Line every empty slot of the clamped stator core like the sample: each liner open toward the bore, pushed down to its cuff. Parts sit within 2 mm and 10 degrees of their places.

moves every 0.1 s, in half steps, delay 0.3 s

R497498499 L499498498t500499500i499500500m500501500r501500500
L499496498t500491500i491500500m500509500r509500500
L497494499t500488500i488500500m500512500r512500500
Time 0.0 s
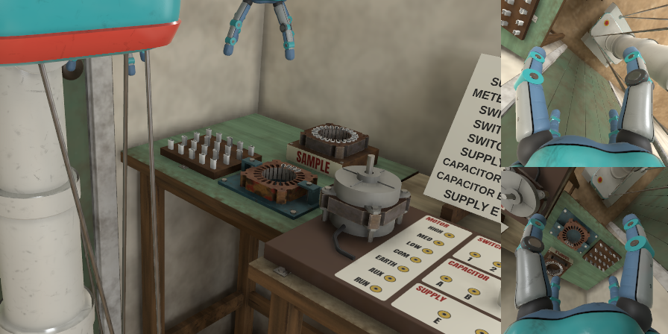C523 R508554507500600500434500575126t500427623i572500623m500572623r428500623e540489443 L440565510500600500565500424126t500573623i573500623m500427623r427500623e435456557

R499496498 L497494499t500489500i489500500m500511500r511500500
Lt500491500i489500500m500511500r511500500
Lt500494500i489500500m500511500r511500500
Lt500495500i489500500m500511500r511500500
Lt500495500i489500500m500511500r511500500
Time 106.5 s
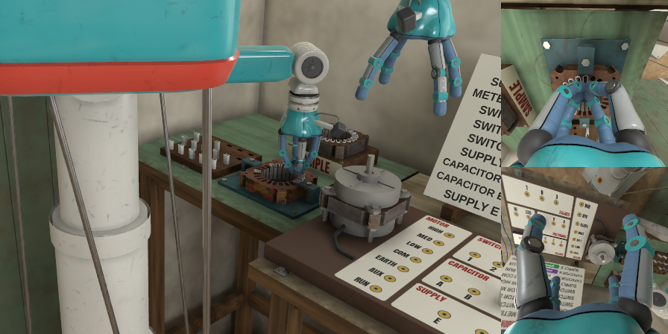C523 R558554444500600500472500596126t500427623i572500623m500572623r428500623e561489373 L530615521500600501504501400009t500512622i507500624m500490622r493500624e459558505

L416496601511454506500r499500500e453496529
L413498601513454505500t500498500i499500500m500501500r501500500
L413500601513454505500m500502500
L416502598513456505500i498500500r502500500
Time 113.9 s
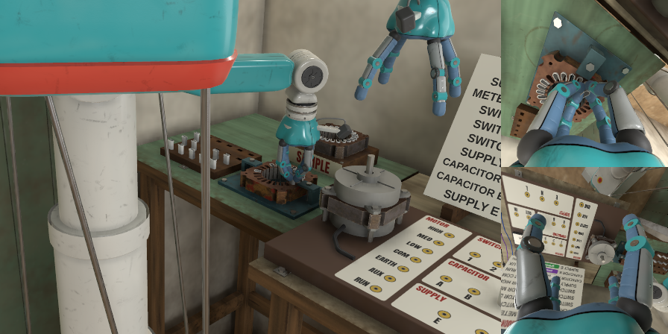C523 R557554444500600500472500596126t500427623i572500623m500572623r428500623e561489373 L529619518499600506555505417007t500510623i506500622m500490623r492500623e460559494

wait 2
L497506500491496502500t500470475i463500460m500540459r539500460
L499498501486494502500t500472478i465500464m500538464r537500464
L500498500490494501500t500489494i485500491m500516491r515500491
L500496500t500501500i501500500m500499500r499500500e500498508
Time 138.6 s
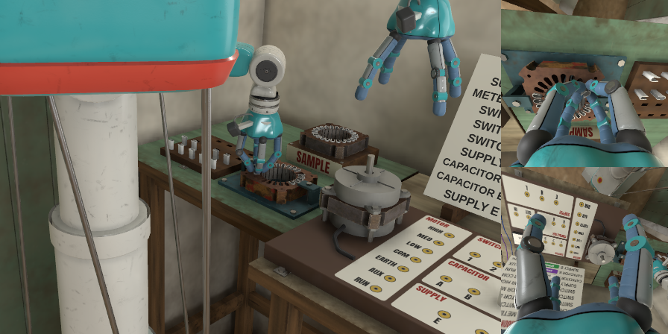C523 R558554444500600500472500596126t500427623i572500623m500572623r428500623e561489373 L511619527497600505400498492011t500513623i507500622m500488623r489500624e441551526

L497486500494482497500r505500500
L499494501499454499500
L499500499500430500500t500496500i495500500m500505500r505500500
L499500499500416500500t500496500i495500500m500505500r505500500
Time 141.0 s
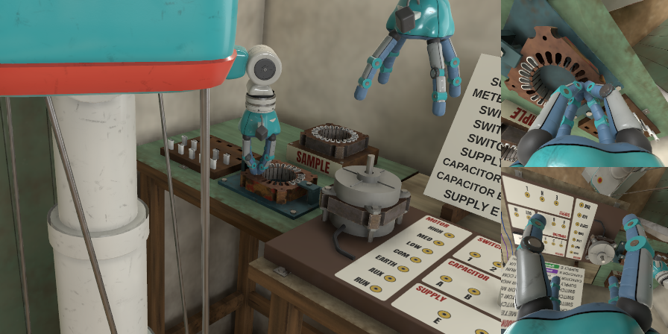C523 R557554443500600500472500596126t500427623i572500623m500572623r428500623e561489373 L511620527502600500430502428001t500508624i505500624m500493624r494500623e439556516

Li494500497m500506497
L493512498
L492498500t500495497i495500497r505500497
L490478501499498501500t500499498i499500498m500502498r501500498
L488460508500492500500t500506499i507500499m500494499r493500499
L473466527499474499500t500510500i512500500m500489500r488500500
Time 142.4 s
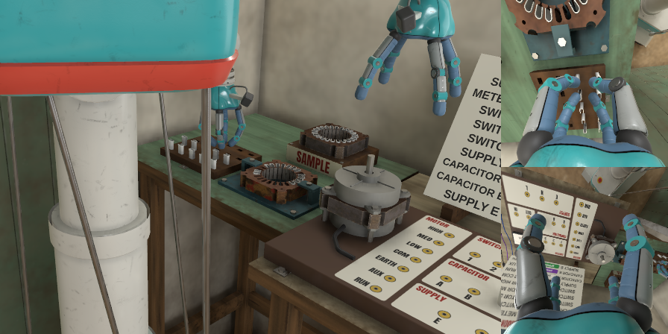C523 R558554444500600500472500596126t500427623i572500623m500572623r428500623e561489373 L490615551509599493499493400023t500518623i518500623m500482623r482500623e426554515

L437506574484434501500r501500500
L458506549490456501500t500499500i499500500m500501500r501500500
L479502525496478501500m500501500
L491500508
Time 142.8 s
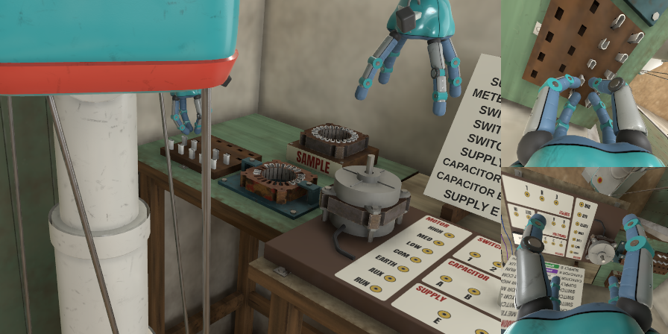C523 R558554444500600500472500596126t500427623i572500623m500572623r428500623e561489373 L473616571515598488558481421021t500517623i517500623m500483623r483500623e424553517

L496498501500498500500
hold
hold
hold
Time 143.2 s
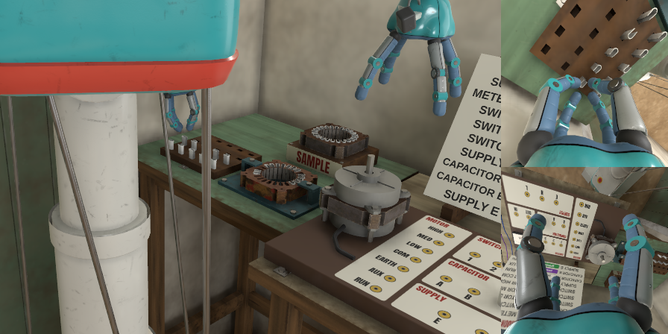C523 R558554444500600500472500596126t500427623i572500623m500572623r428500623e561489373 L468617576516598487570479432020t500516623i516500623m500483623r483500623e425552521

hold
L500498500
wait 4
L500516500503500500500
L500532500504500499500
L500530497503500497500
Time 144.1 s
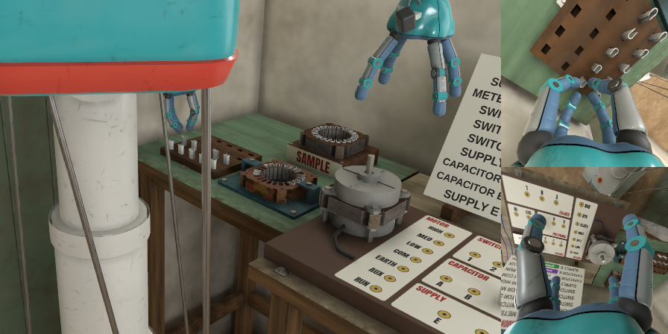C523 R558554444500600500472500596126t500427623i572500623m500572623r428500623e561489373 L468617576516598487570479432019t500516623i516500623m500484623r484500623e425552521

L499520499t500496500i496500500m500504500r504500500
Lt500495500i495500500m500505500r505500500
Lm500505500
L500498500t500495500i495500500m500506500r505500500
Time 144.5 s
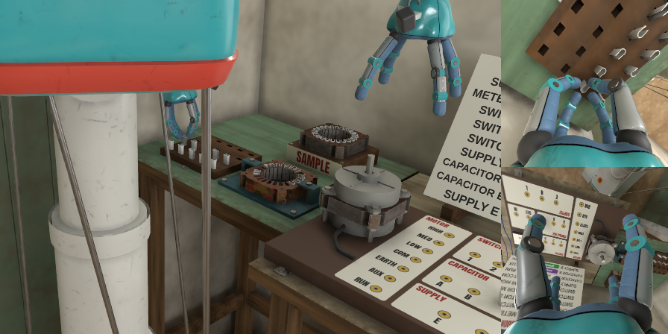C523 R558554444500600500472500596126t500427623i572500623m500572623r428500623e561489373 L469622576518598489570480432019t500516623i516500623m500484623r484500623e426552520

Lt500500499i495500500m500501499r505500500
Li495500500r505500500
Lt500501500i495500500r501500500
Lt500499500i499500499m500503499r503500499
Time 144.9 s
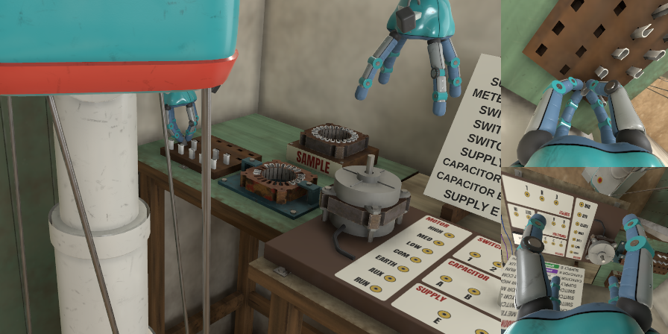C523 R558554444500600500472500596126t500427623i572500623m500572623r428500623e561489373 L468623576518598489570480431012t500512624i512500623m500487624r488500623e427552520

Lt500496498i494500496m500507497r507500496
hold
Lt500496498i495500497
L500494500t500497499i496500498r506500497
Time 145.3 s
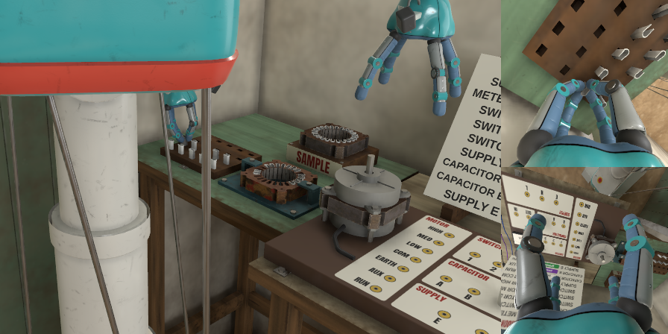C523 R558554444500600500472500596126t500427623i572500623m500572623r428500623e561489373 L469623576518598489570480431013t500513623i509500624m500487623r489500624e427552520

L500486500
L500472500
L499458499
L504450496500504500500
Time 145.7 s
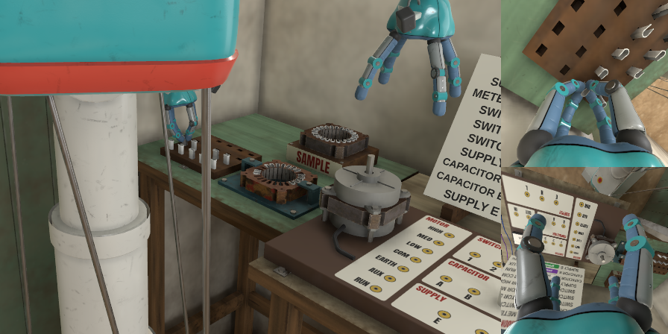C523 R558554444500600500472500596126t500427623i572500623m500572623r428500623e561489373 L469623576518598489570480431011t500512623i508500623m500488623r490500623e427552520

L513452491503512500500
L535470476506532500500
L556488460510552502500
L575496448511568503500
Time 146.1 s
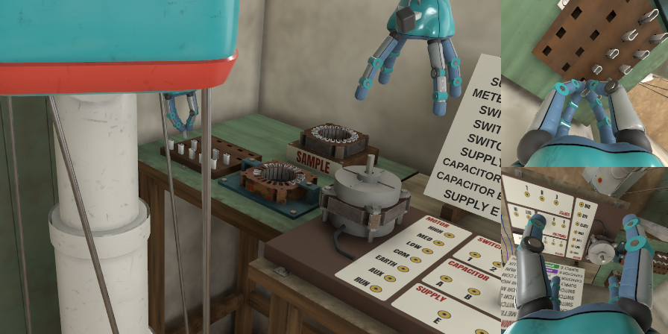C523 R558554444500600500472500596126t500427623i572500623m500572623r428500623e561489373 L469615576517598489569480431010t500512623i508500623m500488623r490500623e424552520

L583498440511576503500
L589498437510582502500e530498516
L589498437510582502500e539496522
L589498437508582503500
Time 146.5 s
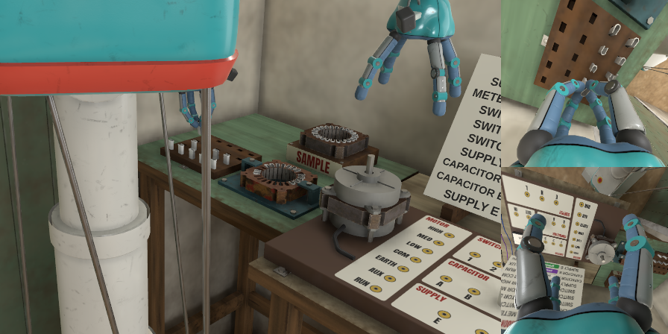C523 R558554444500600500472500596126t500427623i572500623m500572623r428500623e561489373 L480612568512599490541486410010t500512623i508500623m500488623r490500623e426553519

L589498437504582504500
L588496439503582506500
L589496437501582504500
L588496436500582506500
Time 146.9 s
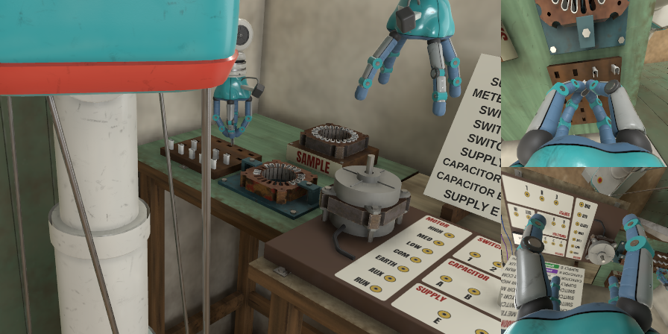C523 R557554444500600500472500596126t500427623i572500623m500572623r428500623e561489373 L499612554504600493481493402010t500512623i508500623m500488623r490500623e434552523

L586496437497582506500
L578498443497574506500
L564498452496560504500
L542500469497540503500
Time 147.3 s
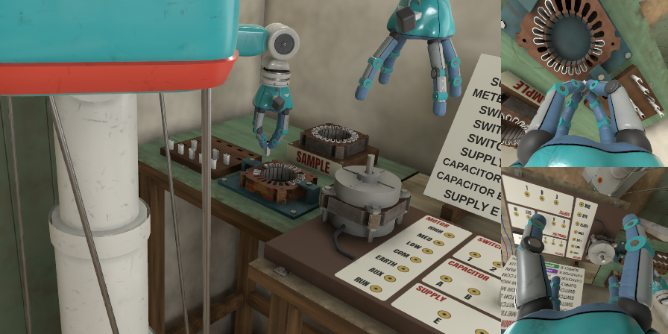C523 R558554444500600500472500596126t500427623i572500623m500572623r428500623e561489373 L519612541495600494428492431010t500512623i508500623m500488623r490500623e451550526

L521506484499522501500
L506510492i497500498m501507497
L500508497
hold
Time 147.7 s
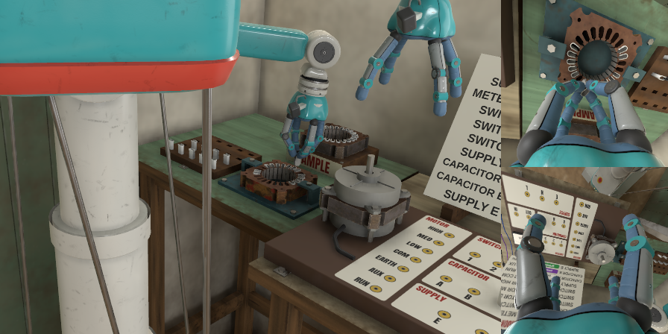C523 R558554444500600500472500596126t500427623i572500623m500572623r428500623e561489373 L533612531489599496406488470010t500512623i508500623m500488623r490500623e467547525

L499500501
hold
hold
hold
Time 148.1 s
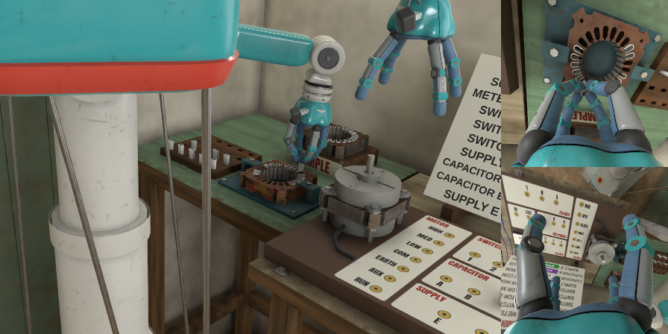C523 R558554444500600500472500596126t500427623i572500623m500572623r428500623e561489373 L534614530488599496404488473010t500512623i508500622m500488623r490500623e469547524

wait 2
L497498500506508492500t500492496i490500495m501514493r513500493
L497502500512516486500t500484490i479500487m501524484r523500484
L496502501509512489500t500478485i472500478m501531475r531500475
L497502500m501531475r531500475
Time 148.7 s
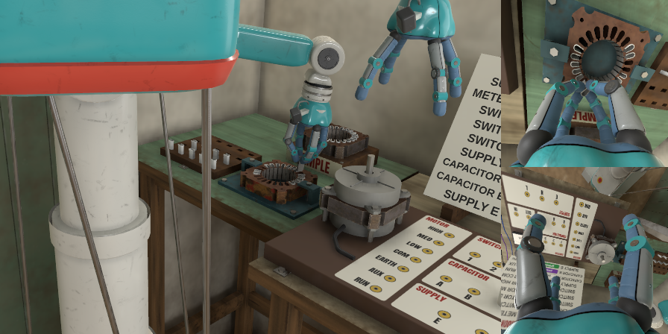C523 R558554444500600500472500596126t500427623i572500623m500572623r428500623e561489373 L534614530489599497404489473010t500512623i508500622m500488623r490500623e469547524

L500504500t500482488i477500483m501528479r528500479
L500508497t500486491i482500488m501523484r523500484
L497512497m501523484
L494516500m501524484
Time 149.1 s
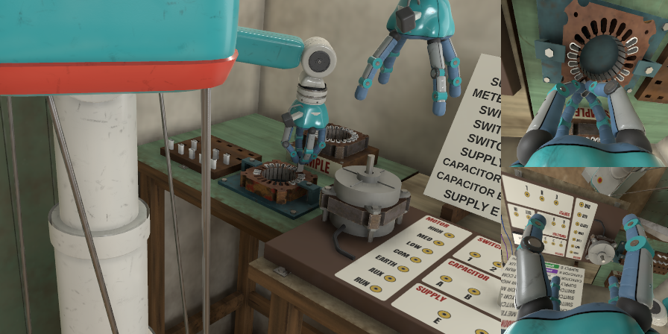C523 R558554444500600500472500596126t500427623i572500623m500572623r428500623e561489373 L533616531495600502402496480007t500510622i506500622m500490622r492500623e465548525

L493520498t500485491i481500487m501525483r524500483
L493526498t500483489i478500485m501528480r527500480
Lt500481487i476500482m501530477r529500477
Lt500480486i472500477r530500475
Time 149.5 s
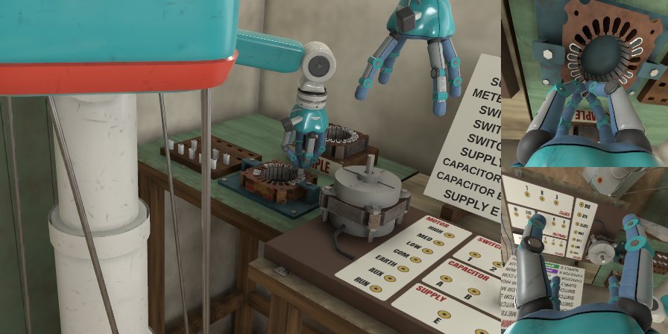C523 R557554444500600500472500596126t500427623i572500623m500572623r428500623e561489373 L534618531496600502402496480007t500510622i506500622m500489622r491500623e465548524

hold
hold
L492516500
hold
hold
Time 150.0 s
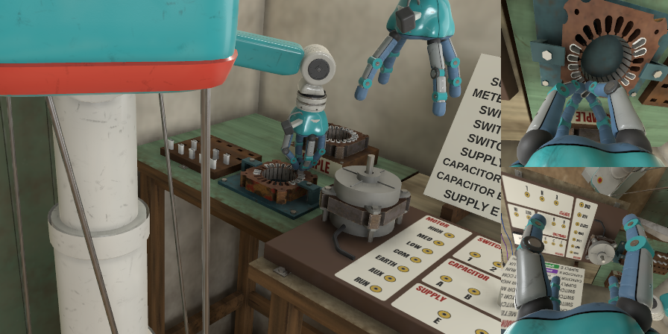C523 R557554444500600500472500596126t500427623i572500623m500572623r428500623e561489373 L534619530496600502402497480007t500510622i506500621m500490622r492500622e466548524

L494506500503502497500t500477482i469500471m500534470r534500469
L496498498506504492500t500478484i470500473m500533473r533500472
L497496500503504492500t500492496i488500493m500513493r513500493
Lt500501500i501500500m500499500r499500500
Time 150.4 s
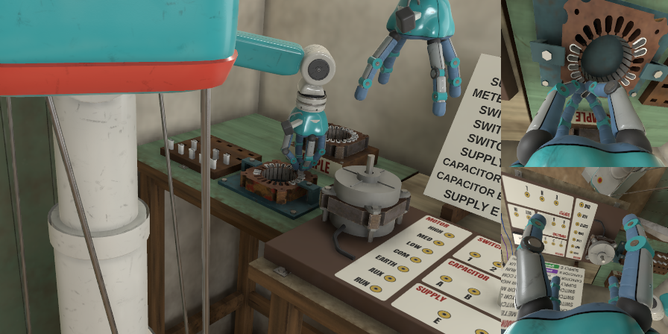C523 R557554444500600500472500596126t500427623i572500623m500572623r428500623e561489373 L534619531496600502402497480007t500510622i506500621m500490622r492500622e466548524

Lt500502500i502500500m500498500r498500500
Lt500503500i503500500m500497500r497500500
Lr499500499
Lr499500499
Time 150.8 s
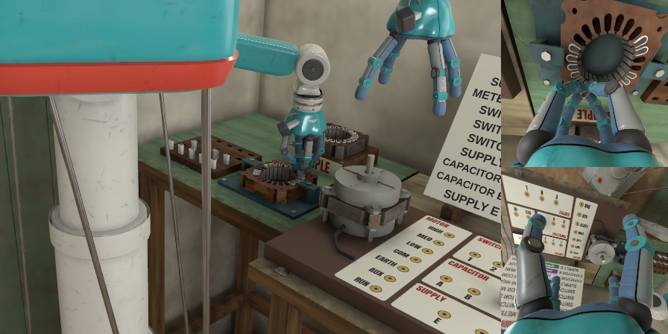C523 R558554444500600500472500596126t500427623i572500623m500572623r428500623e561489373 L534619530501600505402502482009t500511622i507500622m500489623r491500623e463549524

Lm500500499
Lt500499500i501500500r498500500
L499496499t500501500i504500500m500499500r497500500
L499492499500498500500i505500501r497500501
L497482500497496500500t500501501
L499470501497492500500t500501501i503500501m500499501r498500501
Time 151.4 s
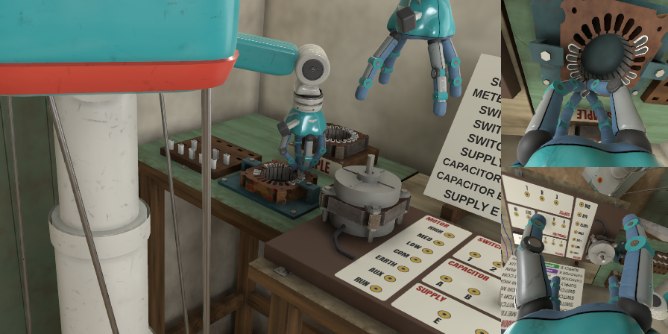C523 R558554444500600500472500596126t500427623i572500623m500572623r428500623e561489373 L534619531501600505402502482014t500513622i510500622m500486622r488500622e463549524

L499470501494488500500
L499478501493482498500t500497500i497500500m500503500r504500500
L499488501494466500500t500495500m500505500
L499494499497448500500i496500500r505500500
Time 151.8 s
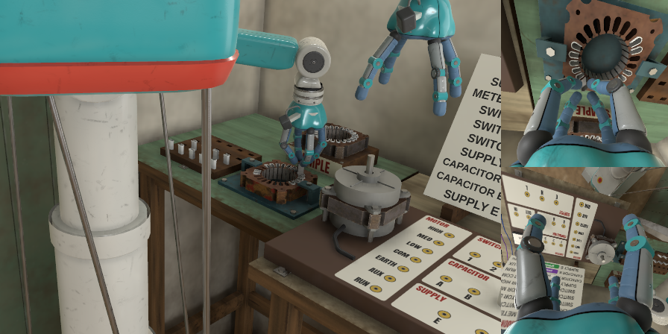C523 R558554444500600500472500596126t500427623i572500623m500572623r428500623e561489373 L534615531501600503402501478017t500515623i514500623m500485623r485500623e462549525

L499500499500430500500t500495500i496500500m500505500r505500500
L497502500500418500500t500495500i496500500m500505500r505500500
L499502499500422500500t500495500i496500500m500505500r505500500
L499502499500438500500t500495500i495500500m500505500r506500500
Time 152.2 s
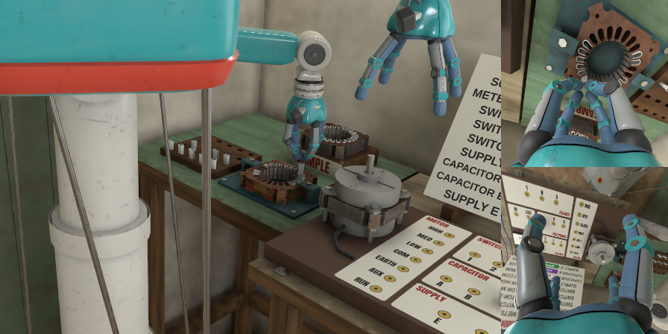C523 R558554444500600500472500596126t500427623i572500623m500572623r428500623e561489373 L534613531501600500414501449008t500510623i511500623m500489623r489500623e462550523

L499502499500466500500t500495500i495500500m500506500
L497504500500488500500i494500500r506500499
L497508500t500494497i493500497m500508496r509500496
L496512498t500494497m500508496
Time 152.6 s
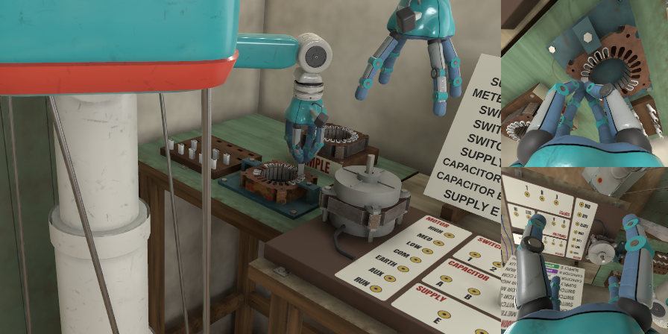C523 R558554444500600500472500596126t500427623i572500623m500572623r428500623e561489373 L534614531501600500450501414002t500507624i509500624m500492624r492500625e462553517

L494516497m500506497r508500496
L493522495t500485492i482500489m500518489r522500489
L493528495t500471478i463500468m500536468r540500467
L493532495t500462462i455500443m500544443r549500440
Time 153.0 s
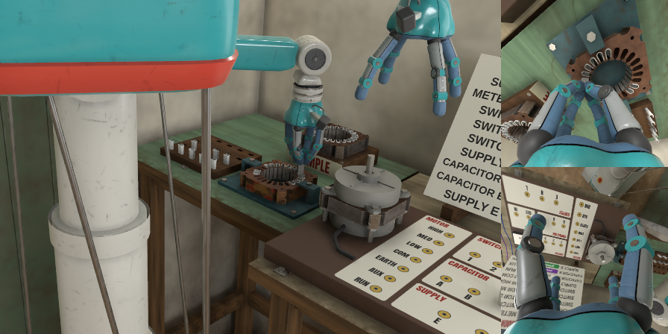C523 R557554444500600500472500596126t500427623i572500623m500572623r428500623e561489373 L534615531502600501452501412000t500506625i508500625m500494624r492500625e462553516

L496534496t500461458i454500437m500543439r549500433
L497534497m500541442
L497536497r549500434
L497538497t500461459i454500438m500539444
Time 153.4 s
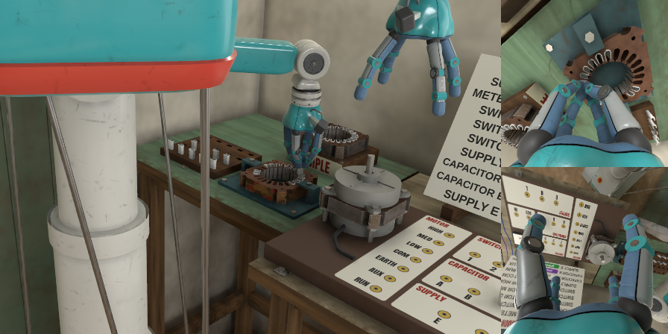C523 R557554444500600500472500596126t500427623i572500623m500572623r428500623e561489373 L533617531502600501452501412000t500506625i508500624m500499622r493500626e462553516

L496536498
L496532498
hold
hold
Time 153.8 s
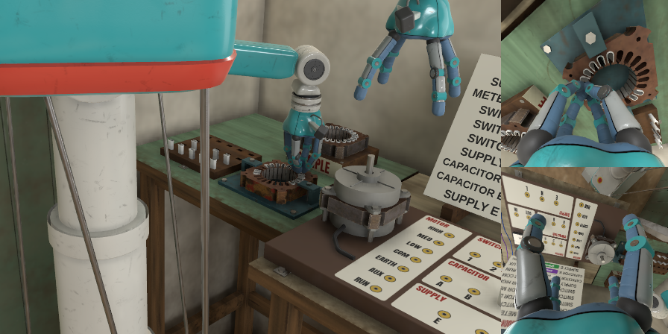C523 R557554444500600500472500596126t500427623i572500623m500572623r428500623e561489373 L533619531501600501452501412000t500506625i508500624m500500621r493500625e463553515

hold
L494532497
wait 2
L494534497
hold
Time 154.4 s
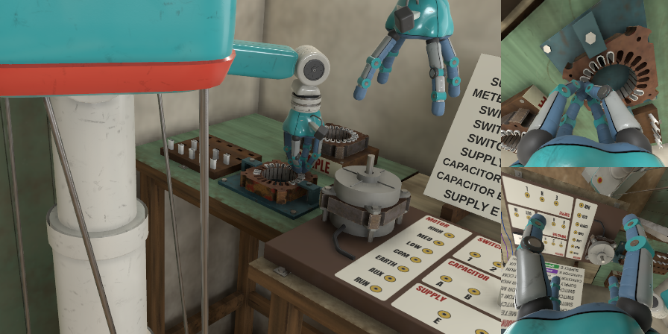C523 R557554443500600500472500596126t500427623i572500623m500572623r428500623e561489373 L533620531502600502452502412000t500506625i508500624m500500621r493500625e463553515

hold
L494518497
L496504498t500461460i455500439m500539445r548500438
L493484501496498501500t500470472i460500457m500532463r542500455
L486466505497494500500t500491491i483500486m500509490r520500483
L462468521497480497500t500509498i506500498m500487501r493500497
L437486541496462496500t500510499i509500499m500485502r491500498
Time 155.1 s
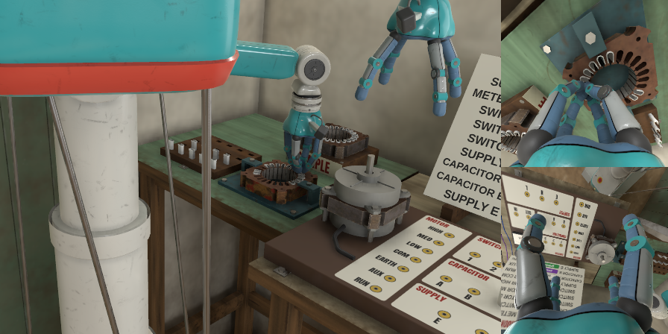C523 R558554444500600500472500596126t500427623i572500623m500572623r428500623e561489373 L533619531501600500452501412000t500505624i507500624m500500621r493500626e463553515

L410496561492442494500r492500499
L391498573490430492500
L380498580489426494500t500502501
L379498581487424495500
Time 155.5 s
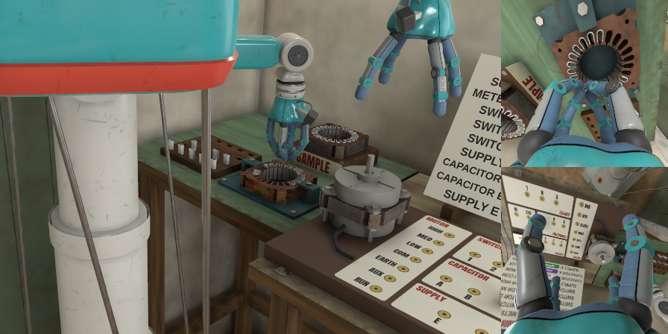C523 R558554444500600500472500596126t500427623i572500623m500572623r428500623e561489373 L524615537503600498471499404009t500513622i512500622m500490621r488500623e455555516

L377498582486422497500
L380500580485426498500
L394504570485434498500
L411508560486444499500
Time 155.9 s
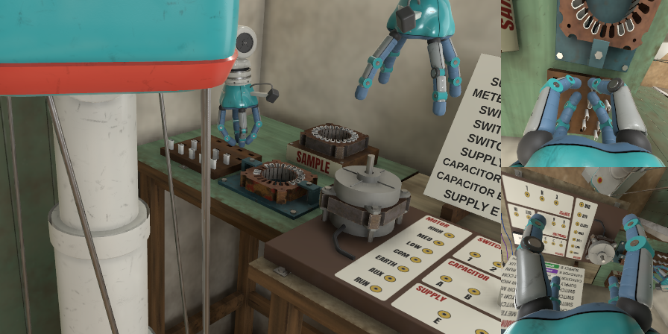C523 R558554444500600500472500596126t500427623i572500623m500572623r428500623e561489373 L495615557511599492534488407019t500516623i516500623m500484623r484500623e433556515

L440508538490462501500
L471504519496482501500
L490500507500494500500
hold
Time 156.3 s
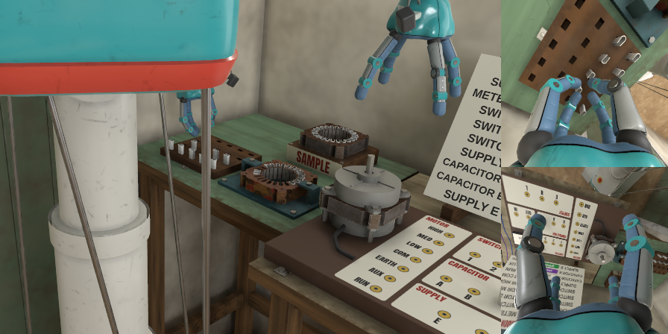C523 R557554444500600500472500596126t500427623i572500623m500572623r428500623e561489373 L477616569516598487567480428019t500516623i516500623m500484623r484500623e427555516

hold
hold
hold
hold
hold
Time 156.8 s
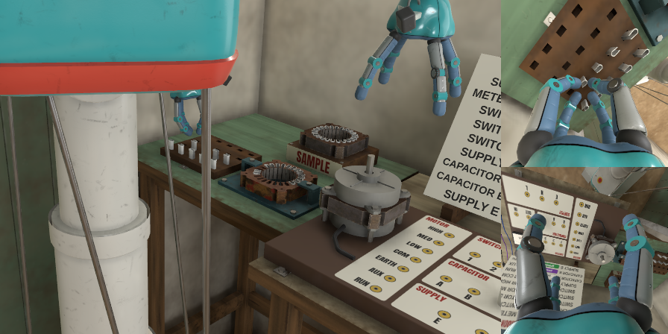C523 R558554444500600500472500596126t500427623i572500623m500572623r428500623e561489373 L475617570517598488570479432019t500516623i516500623m500484623r484500623e427554516

hold
L506498495501504501500t500495500i496500500m500504500r504500500
L516496488503510500500t500494500m500505500
L542494472506526500500i496500500r505500500
L569494454511544501500t500494500i495500500m500505500r505500500
L590496439514556501500t500494500i495500500m500505500r505500500
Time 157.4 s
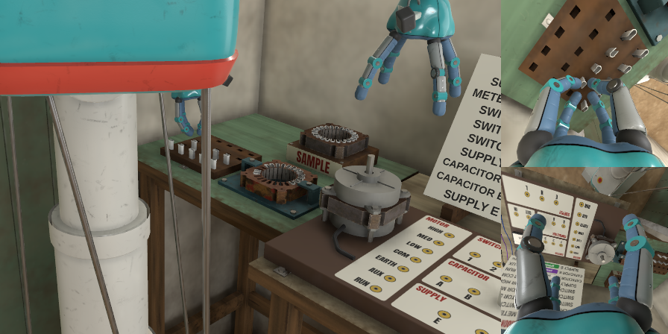C523 R558554444500600500472500596126t500427623i572500623m500572623r428500623e561489373 L476617569516598488569480430016t500514624i515500623m500485623r485500623e427554516

L604496430514564501500t500494500i495500500m500505500r505500500
L608496428513568502500t500495500i495500500m500505500r505500500
L608498426514570503500t500496499i494500500m500506500r506500500
L607498427513570505500t500497499i495500499m500504499r505500499
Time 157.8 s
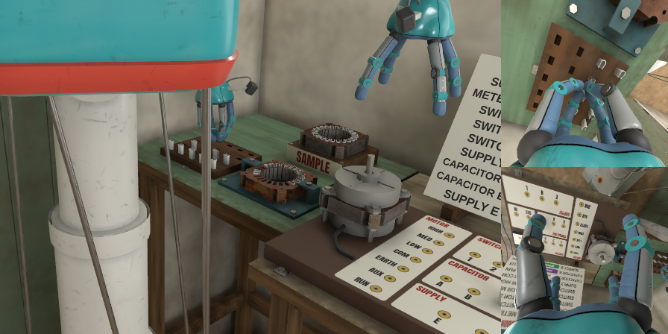C523 R558554444500600500472500596126t500427623i572500623m500572623r428500623e561489373 L495616557511599492535488407002t500507624i510500623m500491623r491500624e434556515

L607498427510568505500t500493497i492500496m500508496r508500496
L602498431507564505500r508500495
L592498438507558505500
L564502455506542503500t500494496r508500496
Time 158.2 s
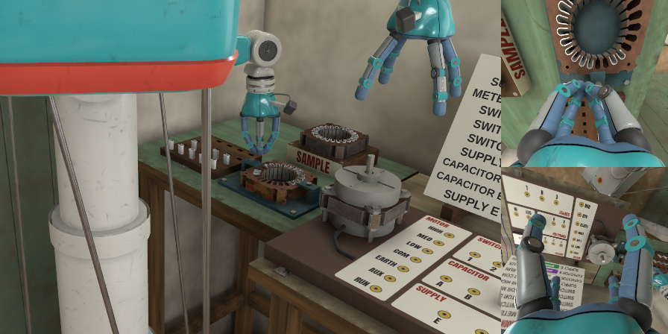C523 R558554444500600500472500596126t500427623i572500623m500572623r428500623e561489373 L515616543505600497490497401000t500506625i508500625m500493625r492500625e444556515

L535504473504526502500i492500496
L513504488t500494496
L504502496i493500496
L500506500t500494497
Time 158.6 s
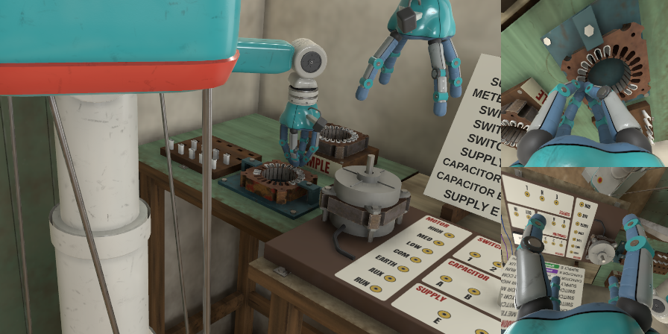C523 R558554444500600500472500596126t500427623i572500623m500572623r428500623e561489373 L532617532501600500454501411000t500505624i508500624m500493624r492500624e461554515

L499510499
L497510497r507500496
L497508497
L496510498
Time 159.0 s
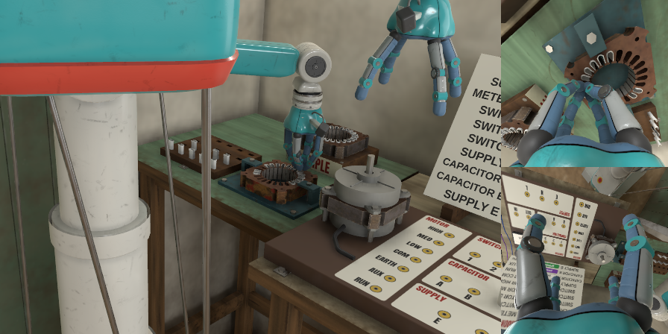C523 R558554444500600500472500596126t500427623i572500623m500572623r428500623e561489373 L534619531501600501452501412000t500506624i508500624m500493624r492500624e463553515

L496516496t500491495i490500494m500510494r511500494
L496520496499500501500i489500494
L496524496t500489495i488500494m500511494r512500494
L494526497t500488494i487500493m500512493r513500493
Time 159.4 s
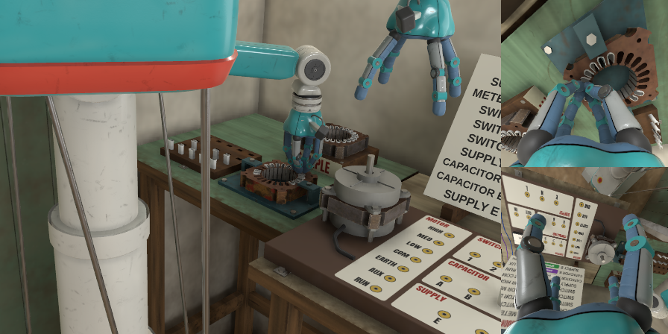C523 R557554444500600500472500596126t500427623i572500623m500572623r428500623e561489373 L534620531502600501452502412000t500506624i508500624m500494623r492500624e463553514

L494528497t500488493i485500491m500514492r515500492
L496530498499500501500t500487493i484500490m500515491r516500491
Lt500486492i482500489m500516490r517500490
Li481500489m500518490r519500490
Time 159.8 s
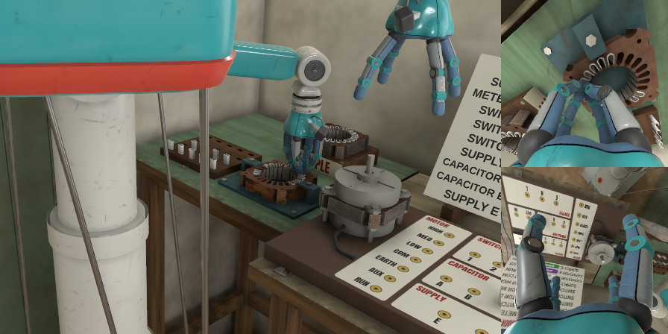C523 R557554443500600500472500596126t500427623i572500623m500572623r428500623e561489373 L534620530502600501452502413000t500504624i507500624m500494623r493500623e464553514

Lt500485491i480500488m500519488r520500488
L496526498t500484490i479500486m500520487r521500487
L496514498t500483490i478500486m500521486r522500486
L496500498i478500485
L493480501499498501500t500490493i485500490m500514490r515500490e487498509
L485462508499492499500t500502497i498500496m500500497r502500497
L462468524497478497500t500511499i508500499m500490500r492500499
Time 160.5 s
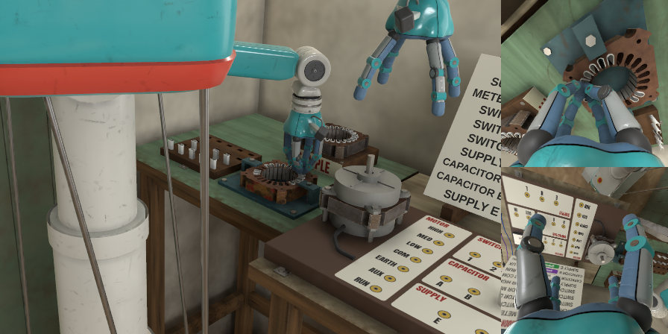C523 R557554444500600500472500596126t500427623i572500623m500572623r428500623e561489373 L534620530501600501451501413000t500504624i507500624m500495623r493500623e464553514

L434486541496462496500t500511500i509500500m500490501r491500500
L410496561493444495500
L392498574489430494500t500504500m500495501
L379498581489424494500
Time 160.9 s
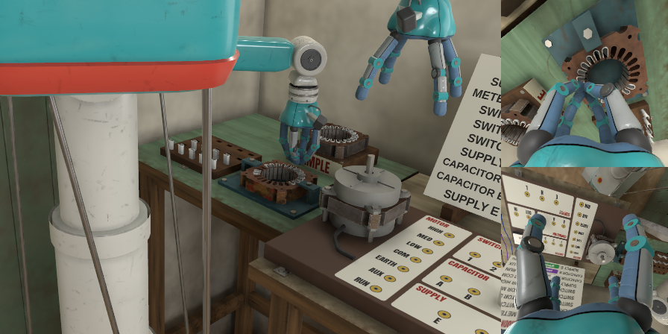C523 R558554444500600500472500596126t500427623i572500623m500572623r428500623e561489373 L530615532502600499458500409002t500508623i509500622m500492622r491500623e459554516

L377498582487424495500
L377500582486422497500
L382500581485424498500
L392504572486434499500
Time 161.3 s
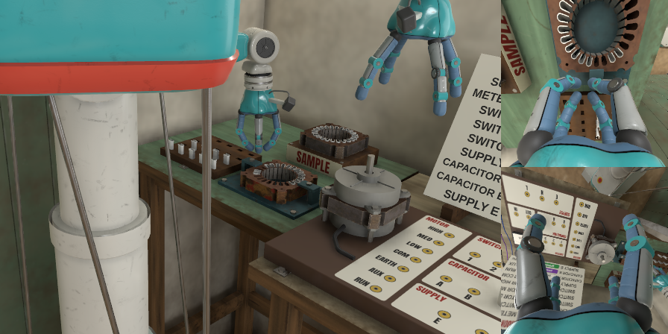C523 R558554444500600500472500596126t500427623i572500623m500572623r428500623e561489373 L508615547508600494505494400019t500516623i516500623m500484623r484500623e440556516

L408506560486444499500
L440506538490462501500
L469504520496480501500
L488502508
